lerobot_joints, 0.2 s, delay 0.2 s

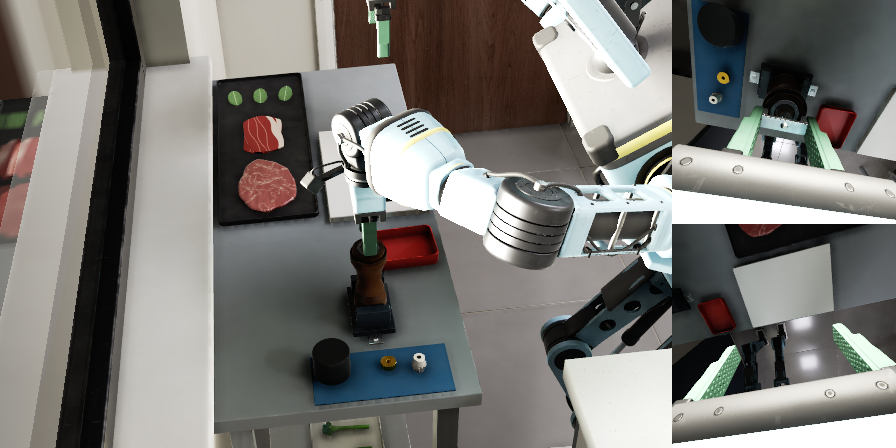R joints 159 45 -98 96 -60 106 -126, 466 -247 318, 1 0 -100, 0 -100 0, 110. L joints 144 26 -105 90 112 -87 59, 536 123 171, 0 0 -100, -1 -100 0, 48. Torso joints 373. Camera 656 1341 1235, -4 -76 -65, -99 10 -5
{"right_j1.pos": 158.9, "right_j2.pos": 45.0, "right_j3.pos": -97.9, "right_j4.pos": 96.2, "right_j5.pos": -60.1, "right_j6.pos": 106.2, "right_j7.pos": -126.3, "right_grip.pos": 100, "left_j1.pos": 143.9, "left_j2.pos": 26.4, "left_j3.pos": -105.1, "left_j4.pos": 89.6, "left_j5.pos": 111.9, "left_j6.pos": -86.7, "left_j7.pos": 59.3, "left_grip.pos": 44, "t1.pos": 373.1}

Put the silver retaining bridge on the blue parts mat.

{"right_j1.pos": 158.9, "right_j2.pos": 44.9, "right_j3.pos": -97.9, "right_j4.pos": 96.2, "right_j5.pos": -60.1, "right_j6.pos": 106.1, "right_j7.pos": -126.2, "right_grip.pos": 100, "left_j1.pos": 146.3, "left_j2.pos": 29.9, "left_j3.pos": -104.5, "left_j4.pos": 87.8, "left_j5.pos": 113.2, "left_j6.pos": -90.4, "left_j7.pos": 53.9, "left_grip.pos": 35, "t1.pos": 373.7}
